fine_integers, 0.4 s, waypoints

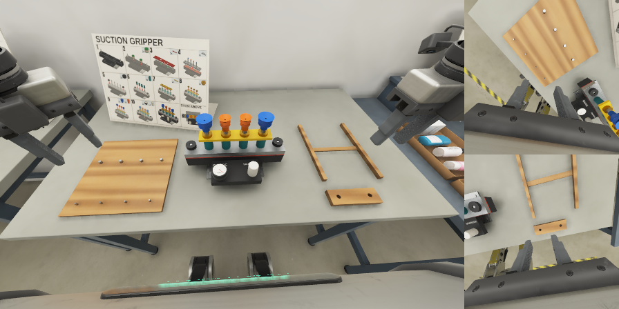R 312 -327 202, 0 0 -100, 0 -100 0, 38. L 313 272 204, 0 0 -100, 64 -77 0, 51. Base. Head -3 52. Camera 115 -4 421, 61 -3 -79, -5 -100 0
31206,-32745,20171,31402,35,54,3839,31257,27224,20417,29501,10680,0,5100,0,0,0,-532,9088

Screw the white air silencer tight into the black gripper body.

done
